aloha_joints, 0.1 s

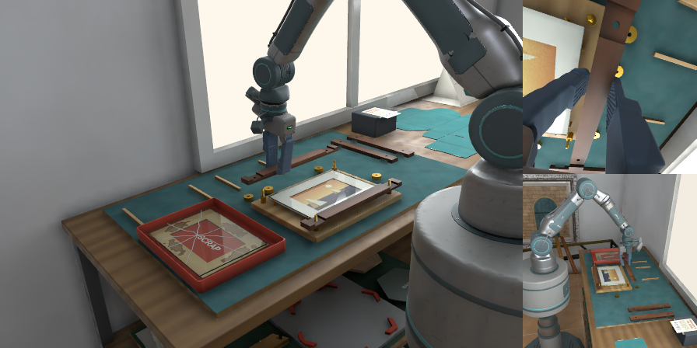R joints -19 37 105 -1 33 98, 565 177 93, 8 1 -100, 97 21 9, 29. Torso joints 227. Base. Camera -416 672 557, 83 -39 -40, -45 -89 -6
[-0.325, 0.648, 1.828, -0.025, 0.577, 1.707, 0.32, 0.227, 0.000, 0.000, 0.000]

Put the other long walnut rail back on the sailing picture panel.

[-0.327, 0.634, 1.862, -0.029, 0.557, 1.711, 0.26, 0.227, 0.000, 0.000, 0.000]
